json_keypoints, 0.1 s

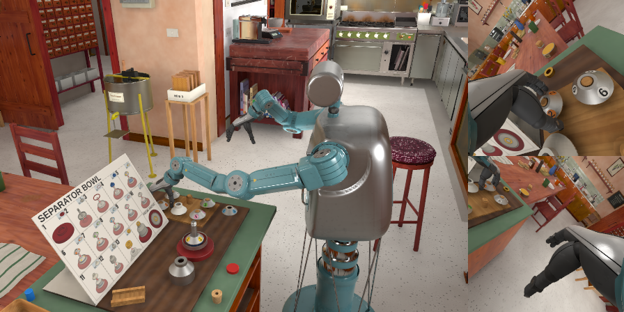R 486 -220 1011, 0 0 -100, 100 0 0, 96, tips 15 -12 123, 21 106 124, 4 106 125. L 728 137 846, 0 0 -100, -99 -17 0, 73, tips 15 -3 125, 22 -91 126, 4 -91 126. Base. Camera 54 1303 1697, 26 -86 -44, -96 -29 -1
{"right": {"points": [486.5, -219.5, 1130.8, 428.5, -219.5, 1010.8, 544.5, -219.5, 1010.8], "thumb": [15.0, -12.0, 123.1], "index": [21.2, 105.6, 124.3], "middle": [4.0, 106.3, 125.3]}, "left": {"points": [728.2, 136.3, 965.7, 682.6, 129.0, 845.6, 774.4, 144.5, 845.8], "thumb": [15.2, -2.9, 124.6], "index": [21.6, -90.6, 125.5], "middle": [4.3, -91.4, 125.8]}, "base": [0.0, 0.0, 0.000]}

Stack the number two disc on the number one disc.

{"right": {"points": [486.4, -219.5, 1130.8, 428.4, -219.5, 1010.8, 544.4, -219.5, 1010.8]}, "left": {"points": [728.1, 136.3, 965.8, 683.0, 129.0, 845.6, 774.0, 144.3, 846.0], "thumb": [15.2, -4.7, 124.6], "index": [21.1, -88.2, 125.5], "middle": [4.3, -89.0, 125.8]}, "base": [0.0, 0.2, 0.000]}
